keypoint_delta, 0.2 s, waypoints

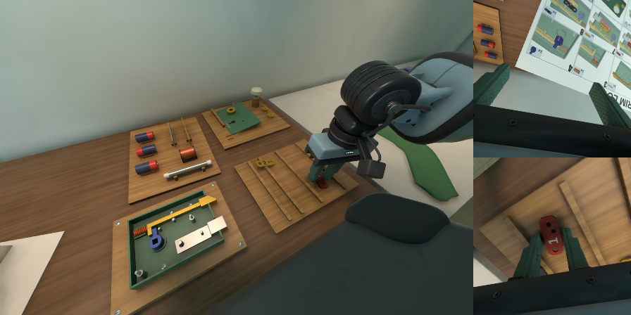R 205 316 229, 0 100 1, -99 1 -16, 30. L -376 21 -3, -19 91 37, -89 0 -45, 110. Base. Head -27 48. Camera 338, 0 74 67, 100 0 0

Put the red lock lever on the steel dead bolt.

R500500500471500495529500504 E500500
